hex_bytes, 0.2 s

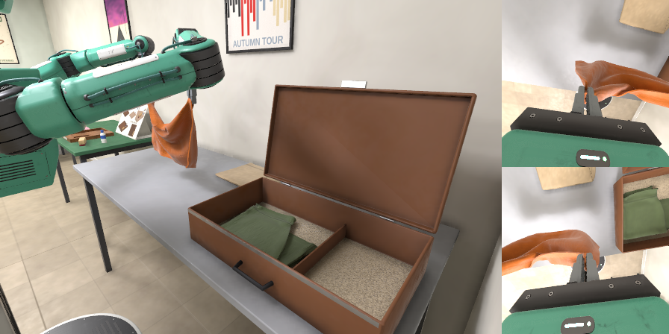R -221 115 1038, 0 100 -1, 71 0 -70, 6. L -459 113 1274, 0 100 0, 71 0 -71, 6. Base. Camera 1345, 0 35 94, 100 1 0

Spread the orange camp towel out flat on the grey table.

80480B80B800800800EEE800800800800800800EF0800800800
